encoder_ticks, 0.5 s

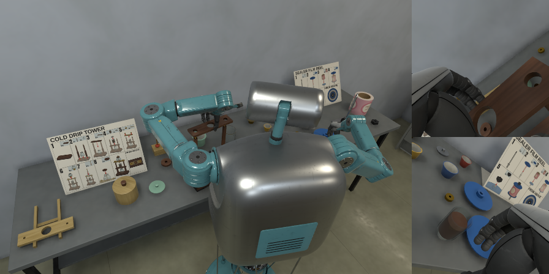R joints 8 56 11 85 53 -62 2, 463 -572 156, 0 0 -100, 98 -20 0, 44, tips 15 17 124, 21 76 125, 4 76 126. L joints 96 31 -81 122 60 -112 107, 448 121 344, 0 0 -100, -92 -40 0, 53, tips 15 -12 124, 22 -80 125, 4 -81 125. Torso joints 350. Base. Camera -502 320 1104, 74 -14 -65, -17 -99 2
2135,2680,2178,3020,2651,1342,2066,44,15,17,124,21,76,125,4,76,126,3144,2395,1128,3439,2731,779,3261,53,15,-12,124,22,-80,125,4,-81,125,350,0,0,2048

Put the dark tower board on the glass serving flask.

2134,2681,2180,3023,2652,1341,2067,44,15,17,124,21,76,125,3,77,126,3157,2396,1081,3440,2730,805,3299,38,16,-29,122,22,-69,124,4,-74,124,349,0,0,2048
